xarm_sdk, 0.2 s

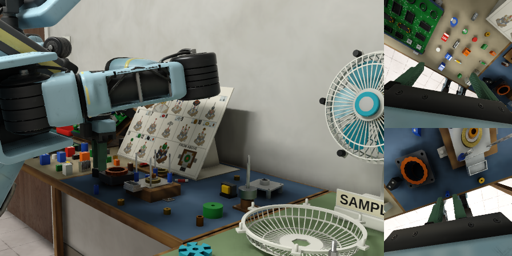R 326 -56 79, 1 0 -100, -12 -99 0, 23. L 402 333 171, 0 0 -100, 35 -94 0, 110. Base. Camera -241 -1059 371, 65 74 -17, 75 -66 1
right.set_servo_cartesian([326.3, -56.2, 79.4, 179.8, -0.4, -6.9])
right.set_gripper_position(177)
left.set_servo_cartesian([402.1, 333.1, 170.6, -179.7, -0.1, 20.2])
left.set_gripper_position(850)
base.move(0.0, 0.0, 0.0)

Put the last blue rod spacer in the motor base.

right.set_servo_cartesian([318.0, -50.7, 70.4, 179.9, -0.2, -7.0])
left.set_servo_cartesian([402.1, 333.0, 170.8, -179.8, -0.1, 20.2])
